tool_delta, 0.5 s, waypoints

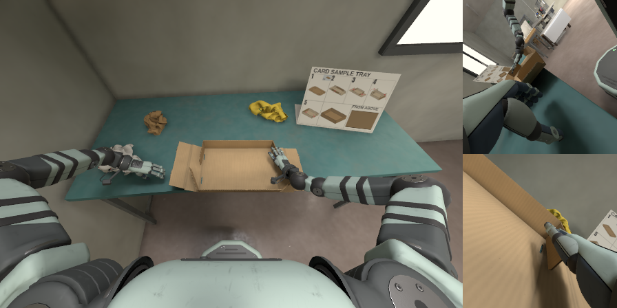R 210 675 406, -23 92 33, 1 -34 94, 25, tips 47 87 62, 22 120 81, 4 129 86, -15 122 82. L -343 635 315, 22 98 0, -98 22 0, 64, tips 13 -1 105, 18 -78 106, 3 -78 105, -11 -78 102. Base. Head 0 55. Camera 1466, 0 82 57, 100 0 0

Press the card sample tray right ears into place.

R499500500500500500501t500500500i500500499m500500499r500500499 L500446518503500500517t499522493i500478492m500478495r500479495 B500500500
